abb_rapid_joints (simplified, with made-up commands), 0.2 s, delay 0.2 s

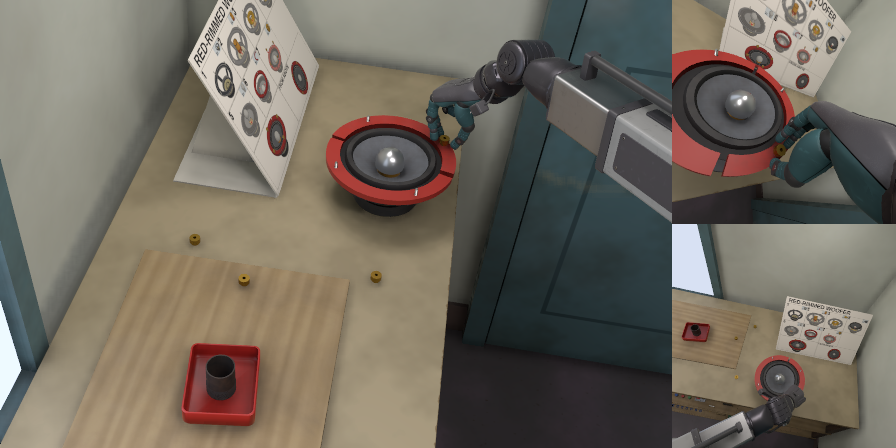R joints 39 84 99 13 -50 -23, 598 -392 118, -3 0 -100, 93 -36 -2, 23, tips 15 28 122, 23 66 123, 6 67 123, -9 32 79, -18 32 71. Torso joints 703. Base. Camera 383 818 1059, 23 -68 -70, -92 -37 7
MoveAbsJ [39.4,83.8,99.3,12.9,-50.0,-23.5], v10, fine, tool0;
g_MoveTo 23.4;
Set_thumb [14.8,28.0,122.0];
Set_index [23.4,66.2,122.6];
Set_middle [6.4,66.7,123.0];
Set_ring [-8.8,31.6,78.6];
Set_little [-18.3,32.4,70.7];
Set_torso [703.4];
Set_base [0.0,0.0,0.0];

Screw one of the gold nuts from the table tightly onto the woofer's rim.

MoveAbsJ [45.0,84.4,179.7,36.2,-77.1,-81.0], v1500, fine, tool0;
g_MoveTo 23.8;
Set_thumb [14.9,27.5,122.0];
Set_index [23.4,66.6,122.6];
Set_middle [6.3,66.1,123.0];
Set_ring [-8.8,31.5,78.1];
Set_little [-18.0,32.5,71.2];
